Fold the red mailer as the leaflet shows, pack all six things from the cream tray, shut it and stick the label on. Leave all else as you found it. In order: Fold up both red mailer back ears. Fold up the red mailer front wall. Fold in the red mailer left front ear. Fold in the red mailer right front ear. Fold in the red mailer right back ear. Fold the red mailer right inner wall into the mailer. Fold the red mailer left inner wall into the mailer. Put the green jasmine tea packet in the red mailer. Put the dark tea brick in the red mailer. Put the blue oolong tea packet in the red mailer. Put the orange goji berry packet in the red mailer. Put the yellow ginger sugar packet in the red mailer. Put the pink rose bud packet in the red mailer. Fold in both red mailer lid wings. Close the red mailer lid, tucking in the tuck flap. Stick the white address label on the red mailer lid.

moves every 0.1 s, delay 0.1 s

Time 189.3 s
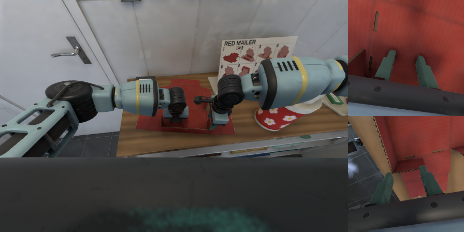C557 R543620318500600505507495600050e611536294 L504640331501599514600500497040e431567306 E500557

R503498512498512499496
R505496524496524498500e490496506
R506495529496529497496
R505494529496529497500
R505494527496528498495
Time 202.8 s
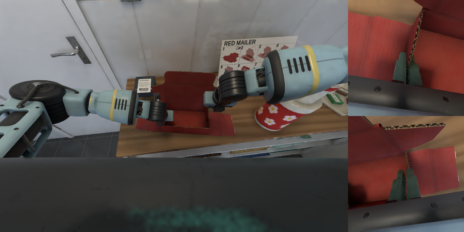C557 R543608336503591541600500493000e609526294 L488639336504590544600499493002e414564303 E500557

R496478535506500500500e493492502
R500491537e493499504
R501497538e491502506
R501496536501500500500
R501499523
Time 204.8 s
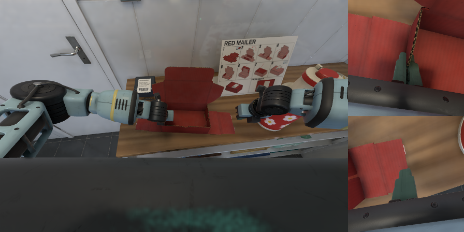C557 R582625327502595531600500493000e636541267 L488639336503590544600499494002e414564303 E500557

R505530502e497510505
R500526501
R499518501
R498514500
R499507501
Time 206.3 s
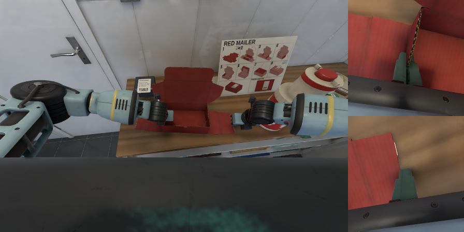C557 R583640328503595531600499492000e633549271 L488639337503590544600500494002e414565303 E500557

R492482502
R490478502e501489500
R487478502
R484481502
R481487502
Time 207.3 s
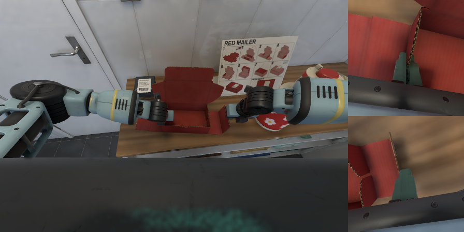C557 R569624328502595530600500493000e630543276 L488639336503590544600500494002e414564303 E500557

R479481503
R481483503500500500535
R483487503
R483491503500500500528
R483495502
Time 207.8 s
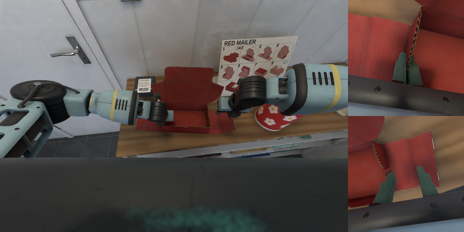C557 R557616330502595530600500493055e623539284 L488639336503589545600500494002e414564303 E500557

R482498503500500500528
R482503503
R482507502500500500519e485501513
R482511502e484503513
R482514503500500500496e484506513
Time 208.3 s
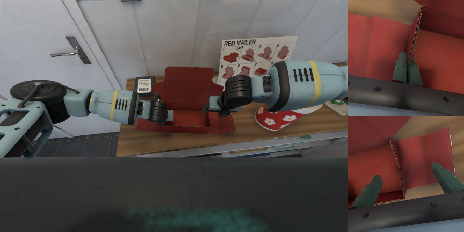C557 R549617330502595531600500493095e617539290 L488639336503589545600500494002e414565303 E500557

R485519502e486510511
R489522502501500500479e488512509
R491519503503500500500
R493517503506500500476
R494514505509500500500
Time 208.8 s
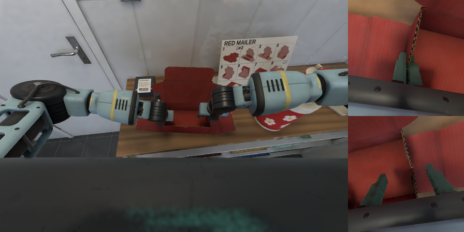C557 R542626331503594533600500493066e609544296 L488639336503589545600500494002e414564303 E500557

R496514506510500500471
R502516508514500499500
R507517508517499499500
R506512505511499500500
R502504502504500500500
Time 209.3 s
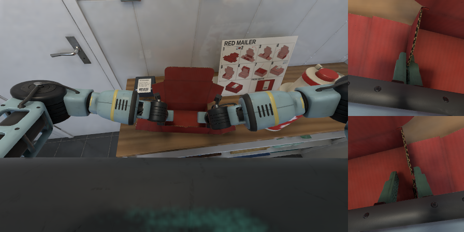C557 R543635334504584554600500493030e608553296 L488639336503589545600500494002e414564303 E500557

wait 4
R500501501
hold
R500501500
hold
R500501501
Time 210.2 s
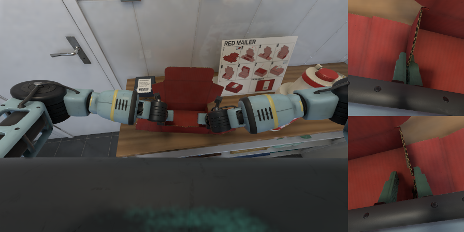C557 R543635334504583556600500493030e608554295 L488639336503589545600500494002e414565303 E500557

hold
R501492498496500500500e502489500
R502476491490500501500e507475498
R503463486486500501500e512467494
R504461484484500501500e512468492
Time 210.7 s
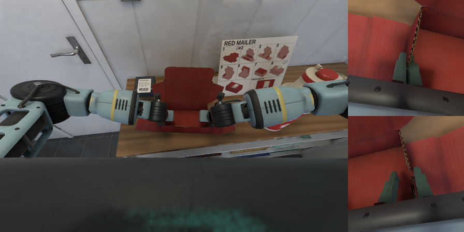C557 R544628332503588548600500493030e610549295 L488639336503589545600500494002e414564303 E500557

R512465487485500501488
R527476491489500500500
R541486496494500500476
R551493499
R544497500e531498466
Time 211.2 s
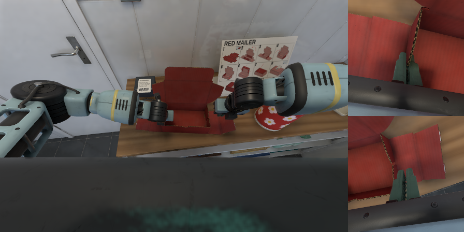C557 R560614326502595531600500493000e626538281 L488639337503589545600500494002e414565303 E500557

R522499501
R504500502
hold
hold
R497502498498488498514
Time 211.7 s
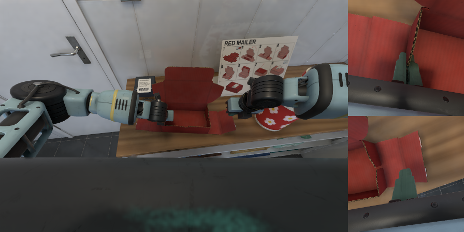C557 R566613326502595531600500493000e630537276 L488639336503589545600499494002e414564303 E500557

R494504494496476495509
R492505493495471494500
R492505493495470495500e496495504
R492504494495470495503
R493504493496470495507
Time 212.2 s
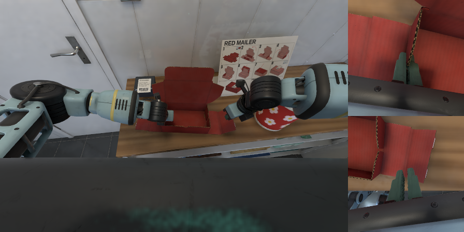C557 R562615322497597524592493538008e629536277 L488639336503589545600500494002e414564303 E500557

R493504493496470495500
R493504493495470494504
R493504493495470494500e491494509
R494504493495470495504
R495505494495470495500
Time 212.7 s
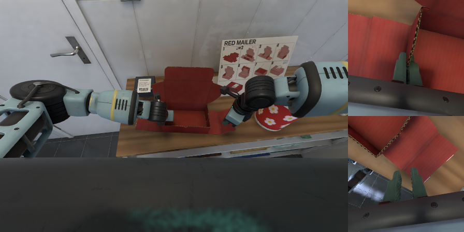C557 R559617318496599514557490582023e626534281 L488639336503589545600499494002e414565303 E500557

R495506494495471494503
R495506495496471494500
R496508496496473495500e491498509
R497519496497483497500e492504509
R495528498499494499516e491512510
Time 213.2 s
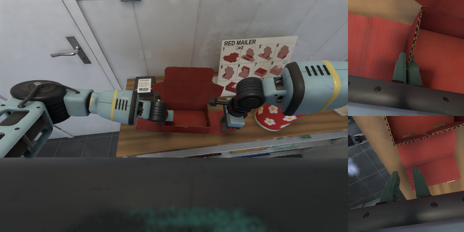C557 R556620315500600506508494600026e621533286 L488639337503589545600500494002e414565303 E500557

R488528503e486514514
R480519509500501500509e480510518
R471511511e473507521
R467503509500500500460e473504519
R466499500e474502516
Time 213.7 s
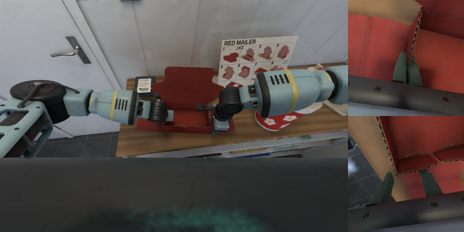C557 R546631318501600505506495600049e611539294 L488639336503589545600500494002e414565303 E500557

R469501491e476502514
R481501492
R493501497
hold
R500499502500500501532
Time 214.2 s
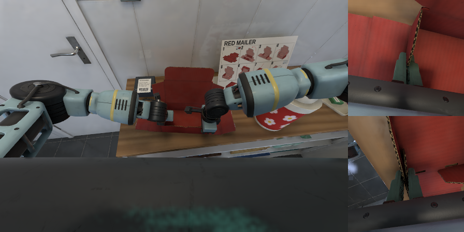C557 R536631315501600505506495600010e602540300 L488639336503589545600499494002e414564303 E500557

R508494507
R517487513500500501535 L499511499499500501500
R518479511
R515474508
R516474512
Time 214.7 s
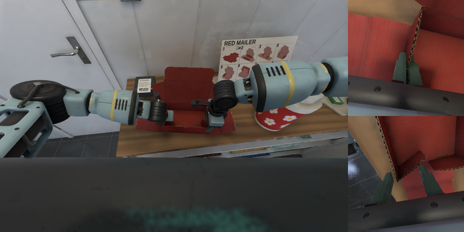C557 R542624319500600505506495600051e607537296 L488639336503589545600500494002e414564303 E500557

R518479518
R513488515
hold
hold
R500500501
